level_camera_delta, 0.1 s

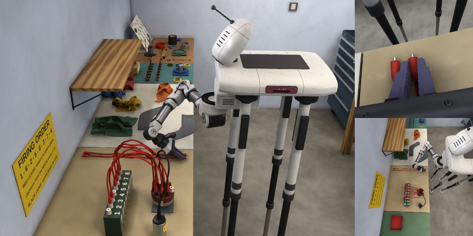R 25 1184 1674, 76 64 -4, -4 -1 -100, 12. Base. Camera 1202, 0 49 87, 100 0 0

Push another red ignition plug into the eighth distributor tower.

R489468490501500505488
